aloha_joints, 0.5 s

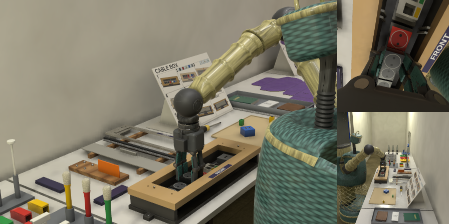R joints 131 17 71 127 121 65 -10, 446 97 59, -1 -1 -100, -96 -27 1, 44. Torso joints 366. Base. Camera -621 964 698, 77 -57 -30, -60 -80 -2
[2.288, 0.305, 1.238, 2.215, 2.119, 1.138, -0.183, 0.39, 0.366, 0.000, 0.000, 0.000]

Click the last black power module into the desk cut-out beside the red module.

[2.275, 0.296, 1.221, 2.222, 2.094, 1.118, -0.171, 0.30, 0.366, 0.000, 0.000, 0.000]
